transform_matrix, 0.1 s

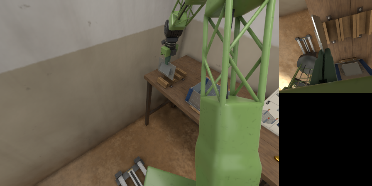R 800 244 187, 0 0 -100, 81 -59 0, 1. Camera 17 217 706, 66 19 -73, 28 -96 0
matrix: 0.592 0.806 0.003 0.800 0.806 -0.592 -0.001 0.244 0.001 0.003 -1.000 0.187; gripper: 0.001

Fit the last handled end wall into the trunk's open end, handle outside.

matrix: 0.459 0.889 0.003 0.783 0.889 -0.459 0.000 0.215 0.001 0.003 -1.000 0.225; gripper: 0.000
